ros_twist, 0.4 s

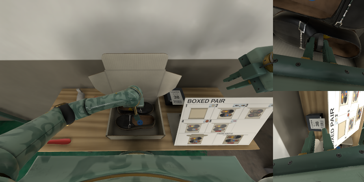R 355 -340 1128, 33 -4 -94, -94 -11 -33, 20. L 405 16 848, 25 -1 -97, -1 100 -2, 21. Base. Head 0 53. Camera 136 0 1376, 60 0 -80, 0 -100 0

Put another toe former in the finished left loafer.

right_twist: {linear: {x: 0.000, y: 0.000, z: 0.000}, angular: {x: 0.00, y: 0.00, z: 0.00}}
right_gripper: {position: 0.020}
left_twist: {linear: {x: -0.001, y: 0.084, z: 0.051}, angular: {x: 0.00, y: 0.00, z: 0.00}}
left_gripper: {position: 0.021}
cmd_vel: {linear: {x: 0.000, y: 0.000}, angular: {z: 0.000}}
head: {pan: 0.00, tilt: 0.00}
